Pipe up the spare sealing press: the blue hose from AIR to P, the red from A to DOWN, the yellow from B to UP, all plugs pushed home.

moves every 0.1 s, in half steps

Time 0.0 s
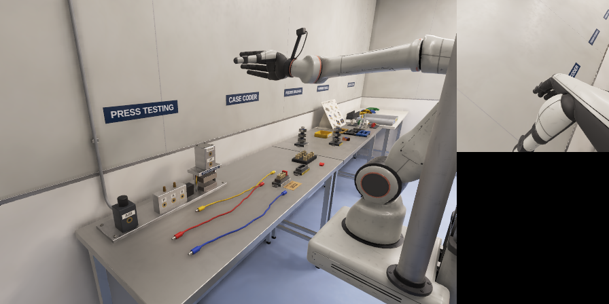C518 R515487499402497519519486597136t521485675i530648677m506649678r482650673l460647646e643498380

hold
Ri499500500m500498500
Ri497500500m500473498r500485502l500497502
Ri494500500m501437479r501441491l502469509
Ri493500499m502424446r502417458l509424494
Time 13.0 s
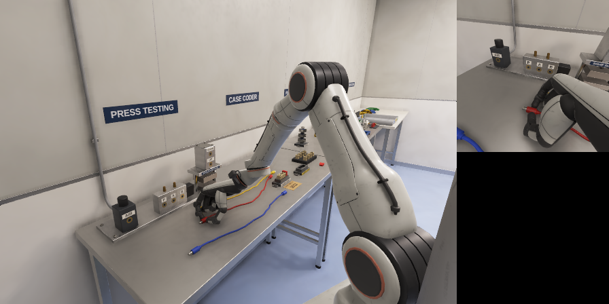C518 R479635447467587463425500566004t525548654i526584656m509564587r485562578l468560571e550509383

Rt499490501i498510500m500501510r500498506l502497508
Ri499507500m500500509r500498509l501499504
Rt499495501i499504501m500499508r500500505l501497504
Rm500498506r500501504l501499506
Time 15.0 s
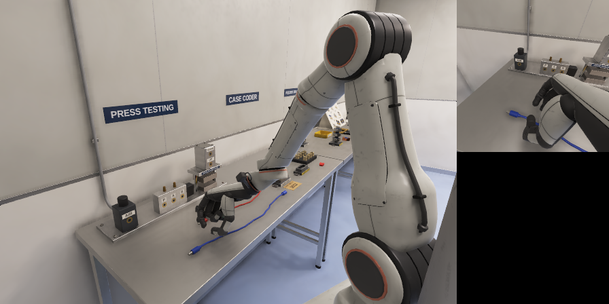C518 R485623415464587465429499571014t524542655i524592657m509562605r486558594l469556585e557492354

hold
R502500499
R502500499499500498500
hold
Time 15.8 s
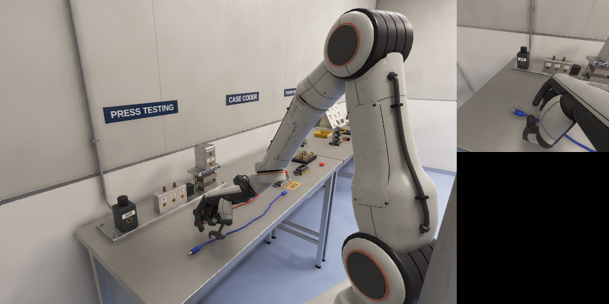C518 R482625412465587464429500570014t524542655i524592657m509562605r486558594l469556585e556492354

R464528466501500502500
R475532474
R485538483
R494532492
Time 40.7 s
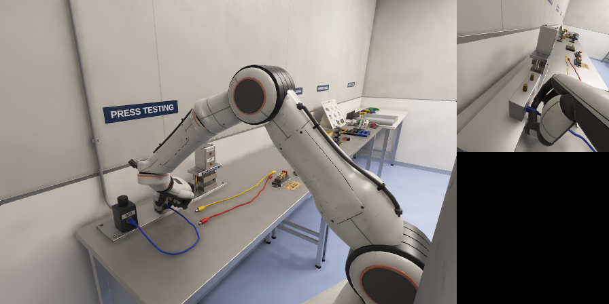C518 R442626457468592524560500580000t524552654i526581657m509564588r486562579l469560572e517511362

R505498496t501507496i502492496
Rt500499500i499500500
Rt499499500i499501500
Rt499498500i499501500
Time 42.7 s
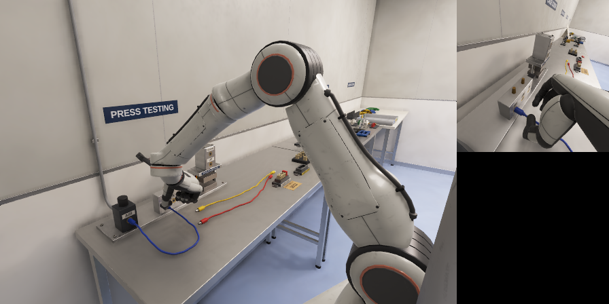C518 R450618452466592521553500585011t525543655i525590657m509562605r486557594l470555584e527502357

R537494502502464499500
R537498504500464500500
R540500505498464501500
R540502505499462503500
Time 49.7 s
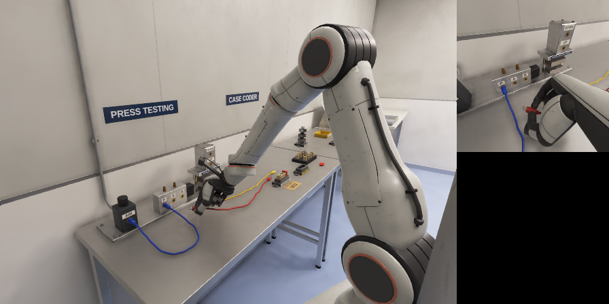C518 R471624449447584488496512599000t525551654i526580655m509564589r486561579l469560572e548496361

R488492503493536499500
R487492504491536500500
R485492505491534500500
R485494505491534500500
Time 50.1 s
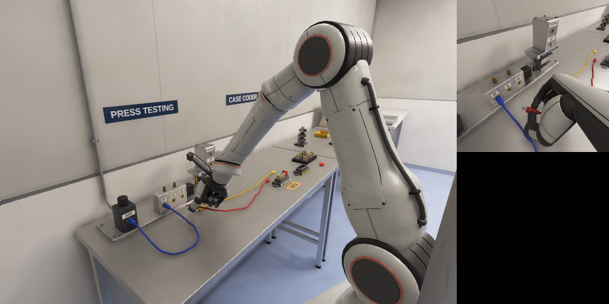C518 R468623450445584497523519596000t525551654i526580655m509564589r486561579l469560572e545495358

R485496505491534500500
R484496508489534501500
R482498509489534501500
R480500509489532501500
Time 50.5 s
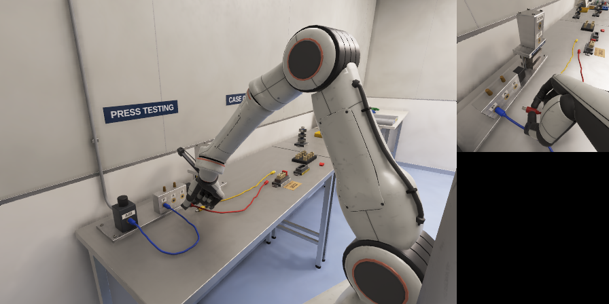C518 R464622453445583505547526584000t525551654i526580655m509564589r486561579l469560572e541497358

R479502512487532502500
R478506515488528503500
R476508518490522503500
R474514519495514503500
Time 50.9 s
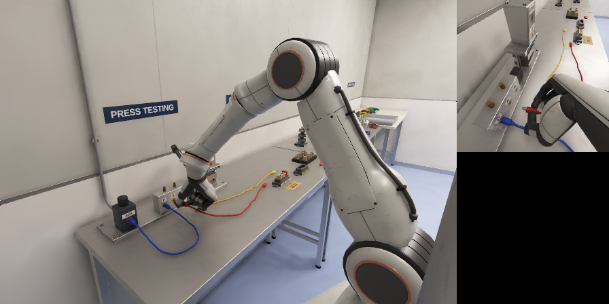C518 R458624456445583509561534571000t525551654i526580655m509564589r486561579l469559572e535501362

R475516521498506501500
R486510513500502500500
Rt504525487i505477487r500501499
R502496499t504521490i504481490m500500499
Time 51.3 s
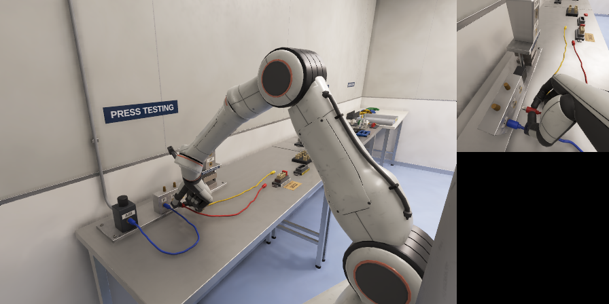C518 R455626459445583509563534570000t525551654i526580656m509564589r486561579l469559572e531504365

Rt503517492i503484492m500501498r500502498l500501499
R501498502t502513494i502488494r499501499
R494496510500504500500m500500501
R488494517500506500500r500499501l501499501
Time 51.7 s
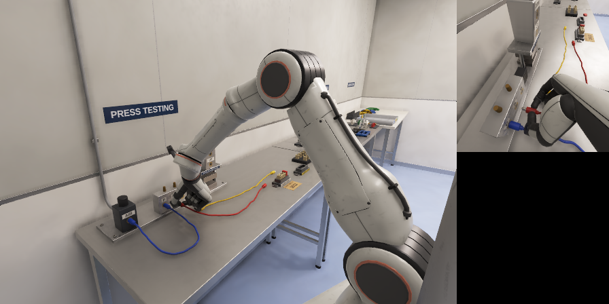C518 R454626460445583510564534569001t525550654i526580656m509565588r485562578l468560571e530504366

R485496516
R488496512
R489498510
R490498507
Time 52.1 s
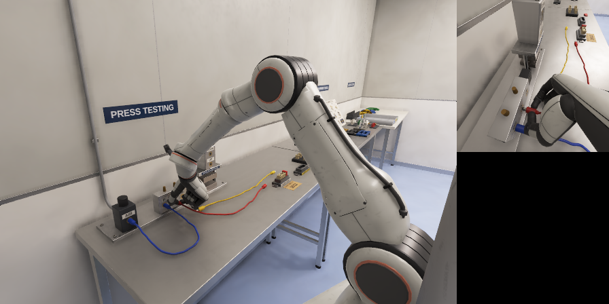C518 R451626463445583511565534568001t525550654i526580656m509565588r486561579l468559572e528507368

R494496505
Rt503515493i503486493
R498496501500500500500t504518491i504483491
Rt504521490i504481489
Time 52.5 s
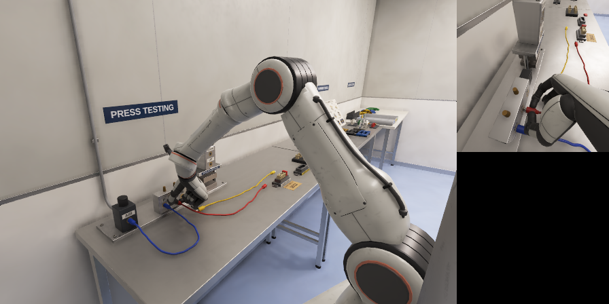C518 R451626464445583511565534568000t525551654i533580658m509565588r486561579l468559572e528507368

Rt504523488i501477486
R496496497t506525486i499474482
Rt508528484i505473481
hold
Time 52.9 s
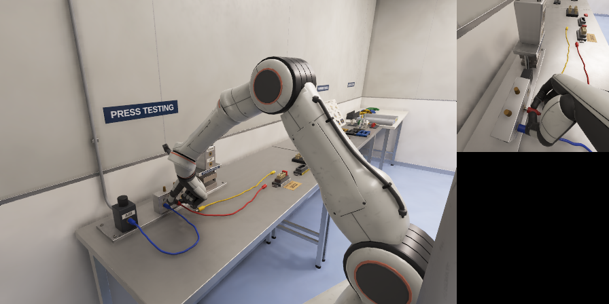C518 R450626464445583511565534568000t523551654i526580657m509565588r486561579l468559572e527507368

R500498500i506473482
R493498503
R486496507
R482496509
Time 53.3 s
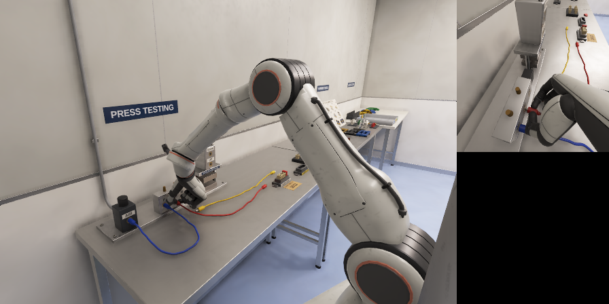C518 R449626464445583511565534568000t523552654i526580657m509565588r486561579l468559572e527508368

R479494512
R478494510
R477494511t505528484
hold
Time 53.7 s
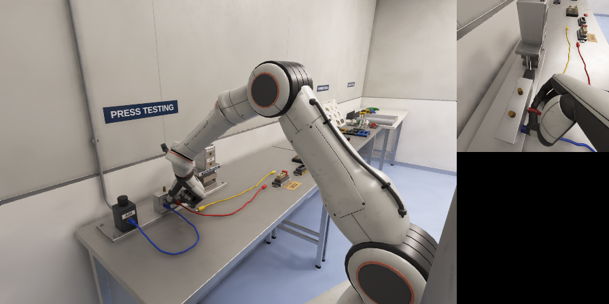C518 R448626465446583511565534567000t522552653i526580657m509565588r486561579l468559572e526509369

R478494510
hold
hold
R493496503t505519490i504479488
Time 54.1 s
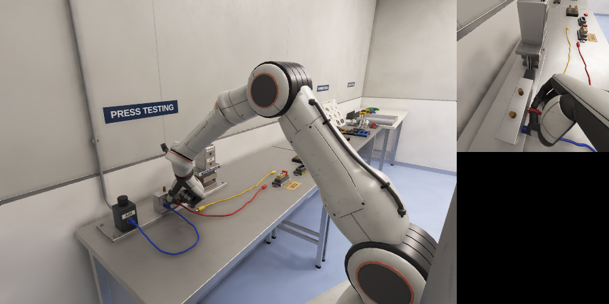C518 R448626465445583511565534567000t521552653i526581657m509565588r486561579l468559572e526509369

R504498498t501506498i501493497
R504498498t500499500i499500500
R501498497i499501500
R502498495t500498500i500502500
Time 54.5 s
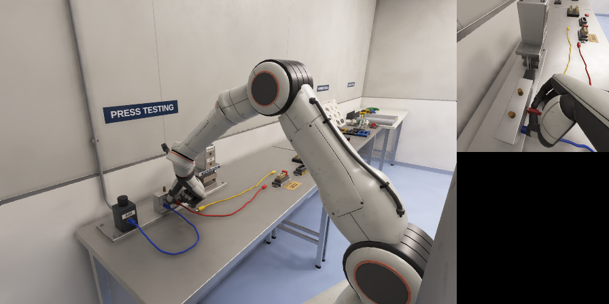C518 R449626465445583511565534568002t521550654i525582657m509565588r486561579l468559572e526508369

R505496493t500498500i500502500
R507494492t500494500i499507499m500499503r500499502l500499502
R507494492t502495500i499507499m500499508r500498506l500499504
Rm500499508r500495507l501497508
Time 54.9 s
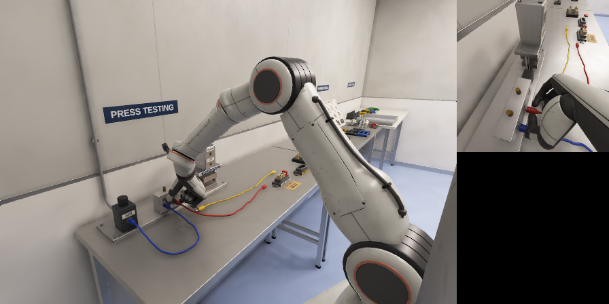C518 R450625464445583511565534568009t521546654i525588656m509564592r486560582l468558574e527507368

R504498498t503499501i500501500m500500509r500498508l501498505
Ri500499500m500499508
Rm500500503r500500506l501498504
Rt500504500i500498500m500499505r500500505l501499506
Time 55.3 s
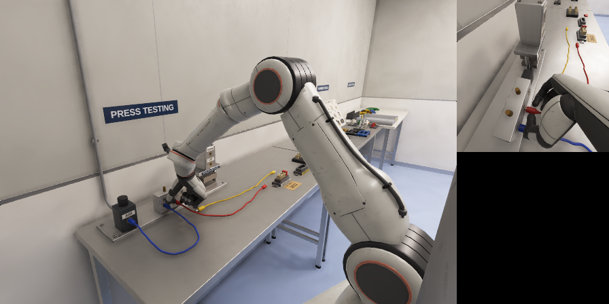C518 R450625464445583511565534568010t524545655i525589656m509563602r486557591l469555581e527507368

Rt500505500i500495500
hold
Rt500503500i500495500
Ri500495500
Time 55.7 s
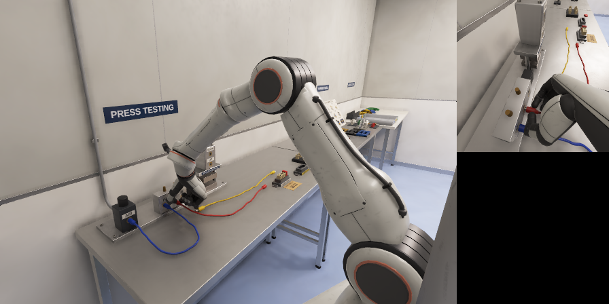C518 R450625464445583511565534568002t524550655i525584657m509562605r486558594l469555585e527507368

Rt500502500i501495500
Rt500503500i500500499
Rt500503500
Rt500504500
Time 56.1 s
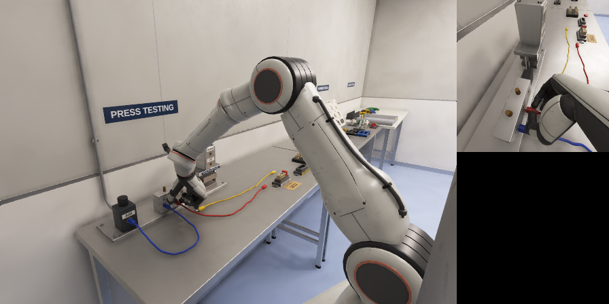C518 R450625464445583511565534568000t524552655i525584656m509562606r486558594l470555585e527507368

Rt501506496i501491496m500500498r500500498l501500498
Rt502511493i503485493m500499495r500500496l501501496
Ri503485493r500500496
Rm500500495r500500496l501501496
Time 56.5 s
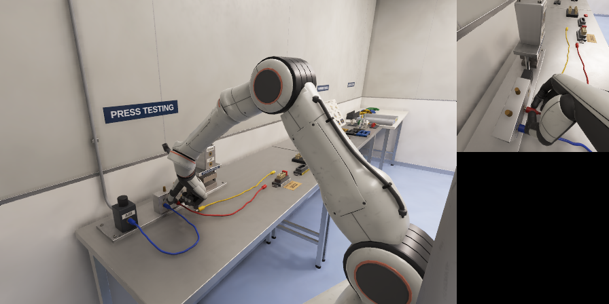C518 R450625464445583511565534568000t525552655i526582656m509561601r486558590l470556581e527507368

Rt501514493i502485493m500500495r500500496l501501497
Rr500500496l501501497
Rm500500496r500501496l500501497
Rt502516491i503484491m500500496r500501496l500501497
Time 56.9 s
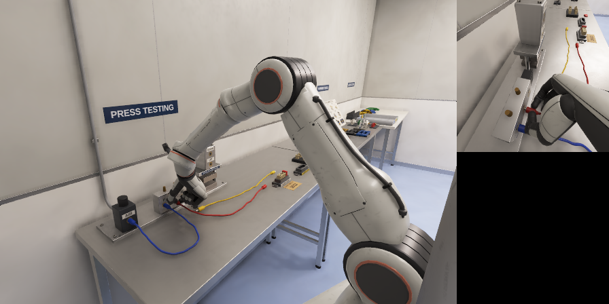C518 R450625464445583511565534568000t524552655i526582657m509561595r486558585l470558577e527507368

Rt502520488i504480488m500500496r500501496l500501497
R495496503t503523487i505478487m500500496r499501496l500501497
R489496505t503525485i505475484m500501497l500501497
R485494505t505527484i505472481r499502498
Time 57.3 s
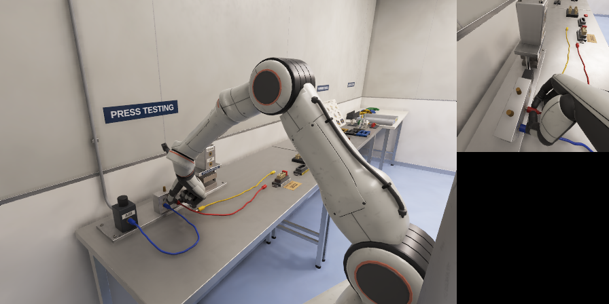C518 R449625464446583510565534568000t523553654i525582657m509562591r486559581l469559573e527508368

R484494508m500502498
R480492509r500502499
R480492509
R482490509
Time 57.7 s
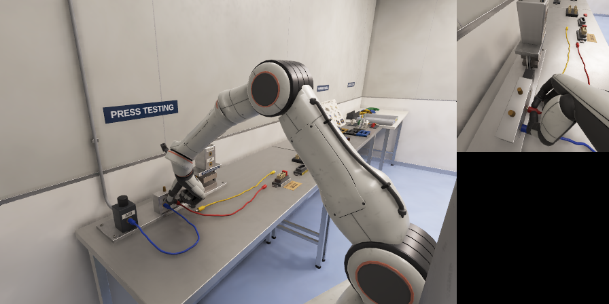C518 R449626464446583511566534567000t521554653i525583657m509564589r486561580l469559572e526509369

hold
hold
R480486509
R478482510
hold
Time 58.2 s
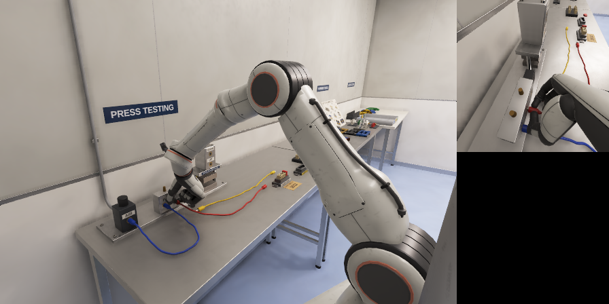C518 R448625465446583511566534567000t520554653i525583657m509564589r486561580l469559572e526509369

hold
hold
hold
R494490501
R501494497
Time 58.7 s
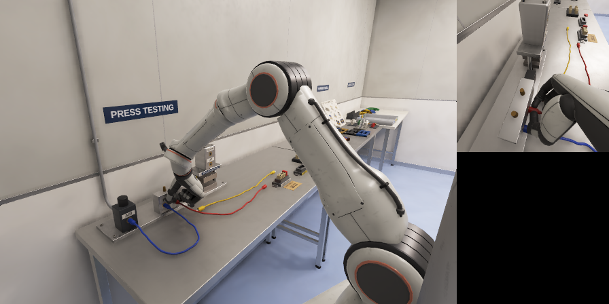C518 R448625465446583510565534567000t520554653i525583657m509564589r486561580l469559572e526509369

R505496496
R506496495
R506496495
hold
hold
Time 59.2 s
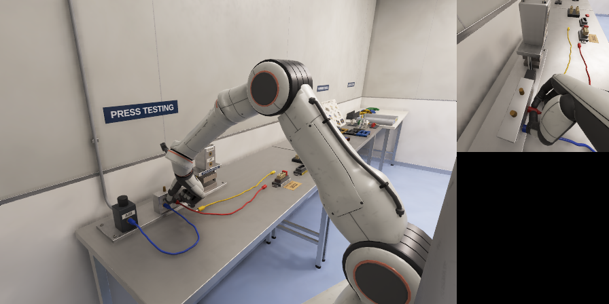C518 R448625465445583510564534568000t522554654i525582657m509564589r486561580l469559572e526508369

R505496496t503514493i503485492
Rt499500500i500499500
Rt500499500i500501500
R503498496t500498500i500502500
Rt500498499i500502499
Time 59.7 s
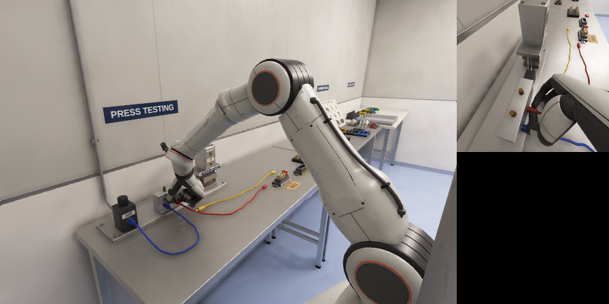C518 R448625465445583510565534568001t522552654i525585658m509564589r486561580l469559572e527508368

Rt500497500i500502500
Rt501493500i499506499m500499506r500497504l500498504
Rt502493501i499506499m500499508r500495505l500498505
Ri500503499m500499508r500498508l501498508
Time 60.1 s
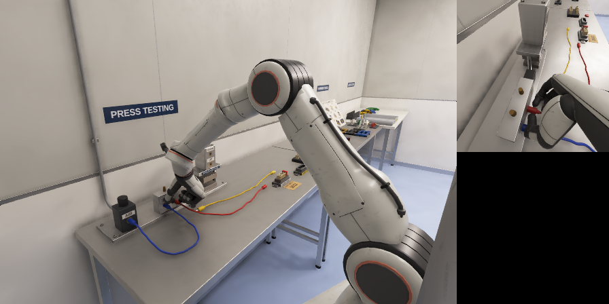C518 R448625465445583511565534568010t523545654i524591657m509563596r486557584l469557576e526508368

Rm499500509r500499505l501499506
Ri500499500m499499508r500500504l500500504
Ri500499500r500500503l500500502
Rm500500503r500500503l500500502
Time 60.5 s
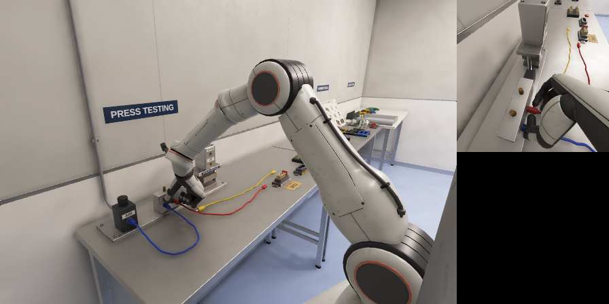C518 R448625465445583511565534568011t524544655i525591657m509561604r486557590l469557582e526508368

Rr500500503l501500502
R510494493r500500503
R521488483l501499501
R530472479
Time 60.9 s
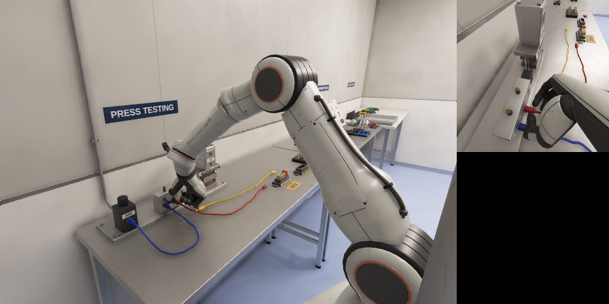C518 R451623462445583511565534568011t524544655i525590657m509562605r486557593l470556584e528506367

R532454483500502500500l500499501
R545454496498510496500
R568470516496520491500
R584490533496528487500
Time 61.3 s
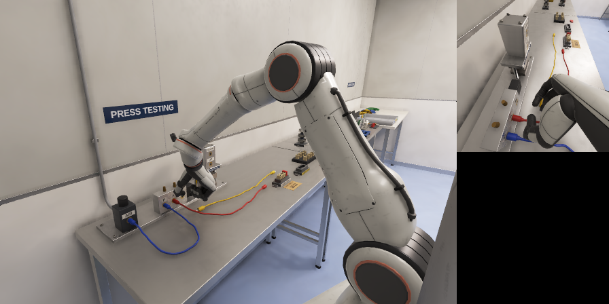C518 R460616462448585514571533563011t524544655i525590657m509562605r486557593l469555585e534502363

R591500543498534486500
R591506543498536486500
R592508545499536485500
R590508544499536485500
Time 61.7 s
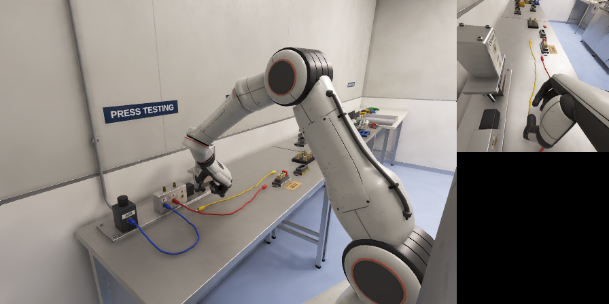C518 R483617473464590525589525539011t524544655i525590657m509562605r486557594l469555585e534503368

R589508542502536486500
R586508541502536486500
R586508541504536485500
R584508542505536487500
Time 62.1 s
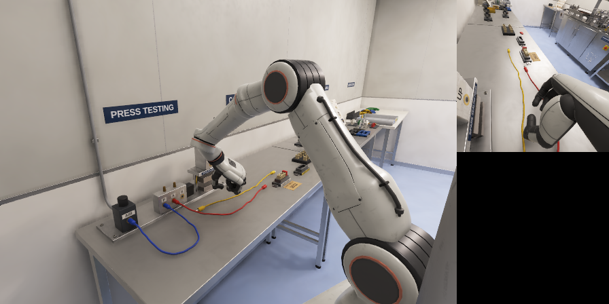C518 R502619483481592533598515515011t524544655i525590657m509562605r486557594l469555585e534508375

R583510540505538487500
R583510540507538486500
R582510541507538488500
R579508540508536489500
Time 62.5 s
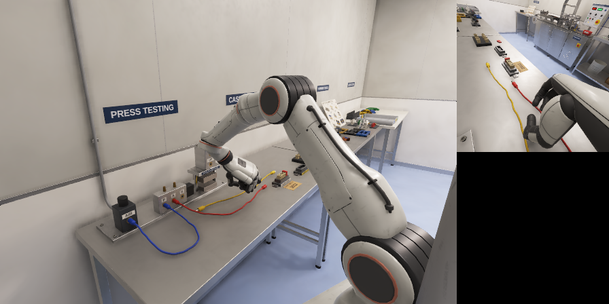C518 R520621492498592540599507488011t524544655i525590657m509562605r486557594l469555585e534515384

R579508540510536489500
R572508534510532489500
R564508532509530491500
R557506526509526491500
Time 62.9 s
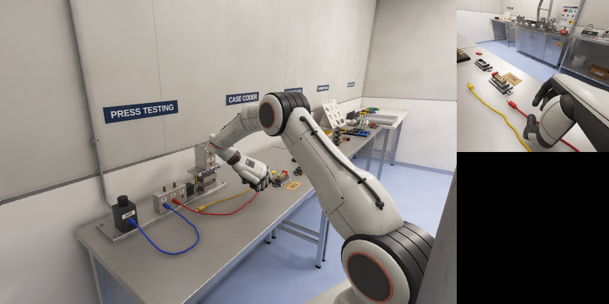C518 R536623500515589544594502465011t524544655i525590657m509562605r486557594l469555585e534524393

R546506522508522494500
R531504514507516497500
R516500506
hold
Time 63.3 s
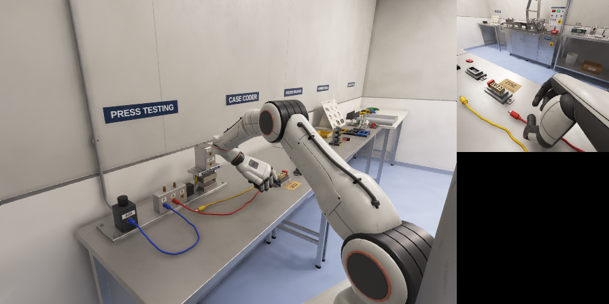C518 R542624502521587545590501457011t524544655i525590657m509562605r486557594l469555585e535530397

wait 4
R499498498
hold
hold
hold
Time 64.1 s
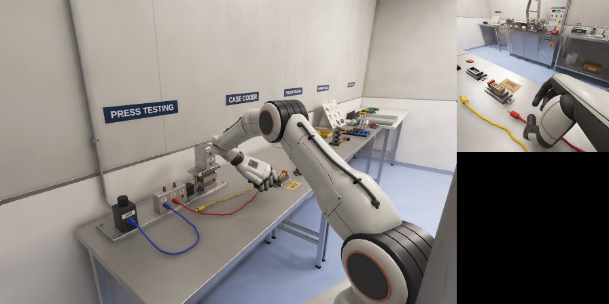C518 R541624502521587545590501457011t524544655i525590657m509562605r486557594l469555585e535530397

R506506517t501498500i500501500
R513514536499500498500
R518522547
R517526550500498500500
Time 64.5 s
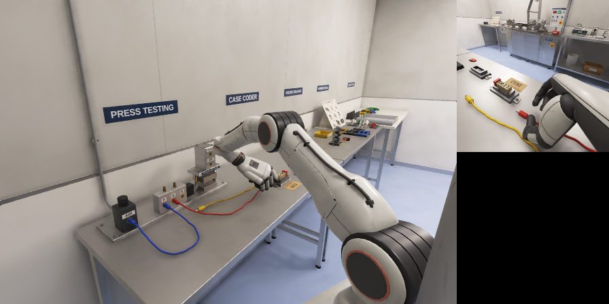C518 R544627510522587544590499457013t525542655i525591657m509562605r486557594l469555585e535537401

R513532536
R508536521
R504532509
R502524504
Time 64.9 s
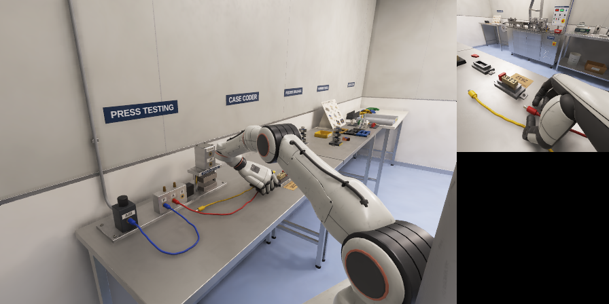C518 R545635515521587545590500457013t525542655i525591657m509562605r486557594l469555585e535546405

R502512499
R501504497
Ri499500500
Rt499500500
Rt499503500i500498500
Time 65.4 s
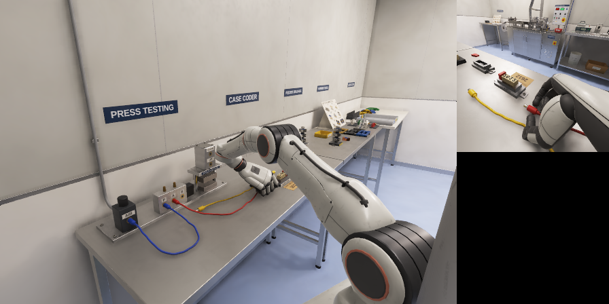C518 R545635515521587545591500458013t525542654i525591656m509562605r486557594l469555585e535547406

Rt499505501i500496501
Rt499505500
Ri500496500
Rt499503500i500495500
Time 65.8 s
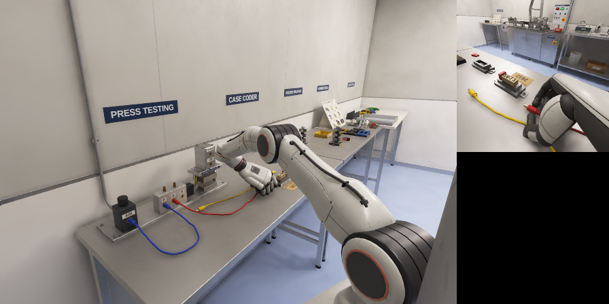C518 R545635515521587545591500458007t525546655i525587656m509562605r486557594l469555585e535547406

hold
Rt499503500i500495500
Rt499504500i500495500
R503504496499500498500i500495500
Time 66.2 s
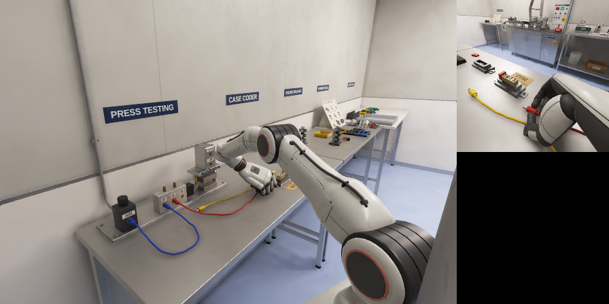C518 R545635515521587545591500458002t525548655i525582657m509562605r486557594l469555585e535547406

Rt500505498i501495498l501500499
Rt501517492i503484491m500500496r500501497l501501497
Rt503527485i506475483r500500496l501501496
Rt503529484i506473482m500500495r500500496
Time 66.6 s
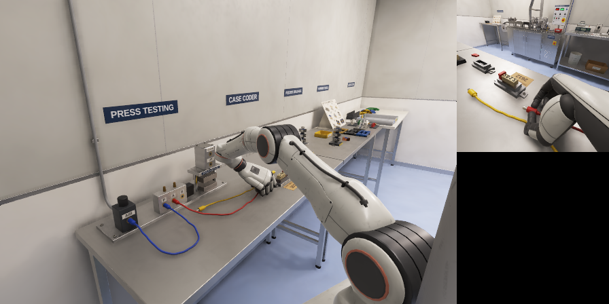C518 R545636515521587545591500458000t525551653i526580656m509562602r486557590l470556581e535547406

Rm500500495r500500496l501501496
Rr500500496
Rm500500496r500501496l500501497
Rm500500496r500501496l500500497
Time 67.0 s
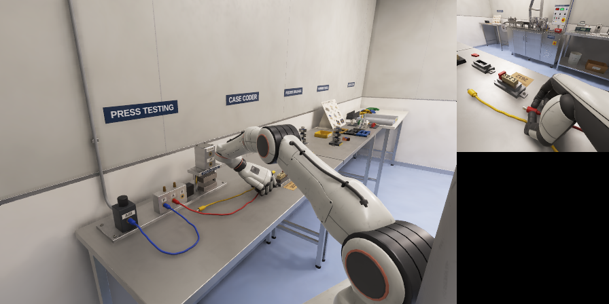C518 R545636515521587545591500457000t525551653i526580656m509562596r486558586l470558577e535547406

R503498496
R501486497m500500496r499501496l500501497
R501470497
R502450499t504526486i505475484m500501496r499501497l500501497
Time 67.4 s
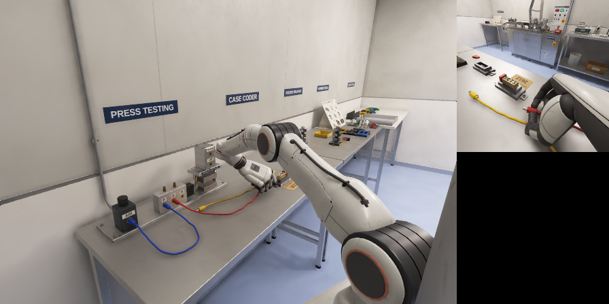C518 R545632515521587545591500458000t524551653i526580656m509562591r486558581l469558574e535545405

R501434497499498498500t504522489i505478487m500501497r500501497l500501497
R494418496497492499500t503518492i503482490m500501496r500501497l500501497
R485414492496486500500t503514494i503486493m500501497r500502498l500501498
R475426485493476499500t503517492i502483490m500502499
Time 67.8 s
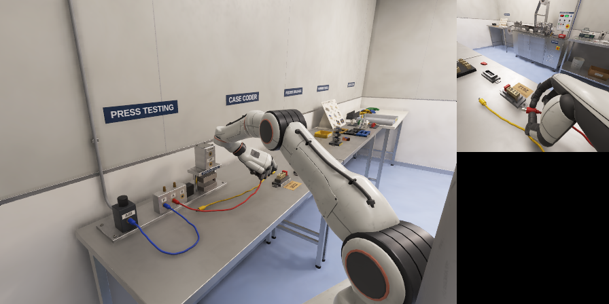C518 R543615514518588545594499465000t523550654i530579656m509564587r486560578l469560571e536536401

R469446482490466498500t504521489i499481489m500501501r499502500l500500501
R464462480493462499500t505524487i501479487
R462472481493464499500t506526485i502476484
R462476481494464501500t507529483i504474482m500500501
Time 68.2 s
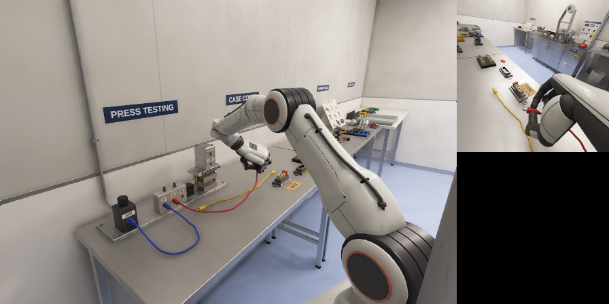C518 R534608510507590542600496492000t522551654i527579656m509564588r485561579l468560572e537522392

R462476481495462503500i504474483
R461474479496462502500
R461474479496462502500
R458476478497462504500
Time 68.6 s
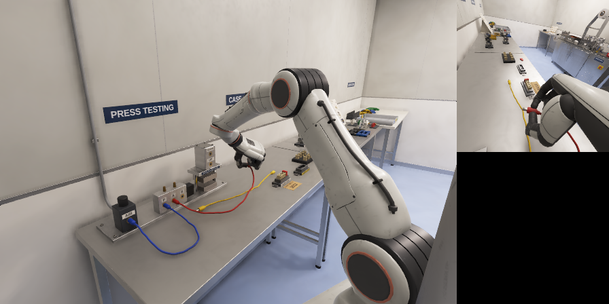C518 R524603506494591540598498521000t522551654i527579656m509564589r485561579l468560572e540512383

R458474478500462504500
R458474478500462504500
R458474478501462506500
R457474479503462505500
